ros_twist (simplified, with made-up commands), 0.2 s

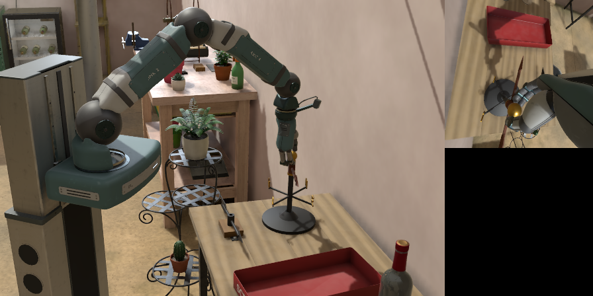R 455 455 239, 7 60 -80, -9 -79 -60, 33, tips 15 23 124, 24 71 126, 7 71 125. Base. Camera 776 -1085 897, -31 87 -38, 94 34 0

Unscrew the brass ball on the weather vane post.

twist: {linear: {x: -0.008, y: -0.001, z: 0.000}, angular: {x: 0.00, y: 0.03, z: -1.39}}
gripper: {position: 0.033}
thumb: {thumb_x: 0.000, thumb_y: 0.000, thumb_z: 0.000}
index: {index_x: 0.000, index_y: 0.000, index_z: 0.000}
middle: {middle_x: 0.000, middle_y: 0.000, middle_z: 0.000}
cmd_vel: {linear: {x: 0.000, y: 0.000}, angular: {z: 0.00}}
